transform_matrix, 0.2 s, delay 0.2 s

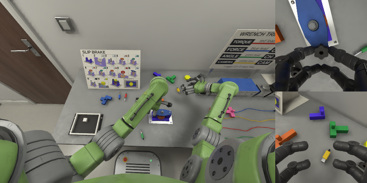R 588 -315 119, 55 55 -62, 70 -71 0, 39, tips 19 -28 130, 18 27 130, -18 28 130, -18 -27 131. L 396 -82 105, -1 0 -100, -95 32 0, 22, tips 19 19 146, 18 -19 146, -18 -6 143, -18 7 143. Base. Head 2 57. Camera 103 1 763, 55 2 -84, 4 -100 0
right matrix: 0.445 0.703 0.555 0.588 0.437 -0.711 0.551 -0.315 0.782 -0.003 -0.623 0.119; gripper: 0.039; thumb: 0.019 -0.028 0.130; index: 0.018 0.027 0.130; middle: -0.018 0.028 0.130; ring: -0.018 -0.027 0.131
left matrix: -0.321 -0.947 -0.006 0.396 -0.947 0.321 -0.004 -0.082 0.006 0.004 -1.000 0.105; gripper: 0.022; thumb: 0.019 0.019 0.146; index: 0.018 -0.019 0.146; middle: -0.018 -0.006 0.143; ring: -0.018 0.007 0.143
base: 0.000 0.000 0.000
head: 0.035 0.991

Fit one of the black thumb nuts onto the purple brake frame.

right matrix: 0.445 0.703 0.554 0.588 0.437 -0.711 0.551 -0.315 0.782 -0.003 -0.623 0.119; gripper: 0.040
left matrix: -0.332 -0.943 -0.007 0.396 -0.943 0.332 -0.002 -0.082 0.004 0.006 -1.000 0.104; gripper: 0.028; thumb: 0.019 0.022 0.146; index: 0.018 -0.023 0.147; middle: -0.018 -0.010 0.143; ring: -0.018 0.011 0.143
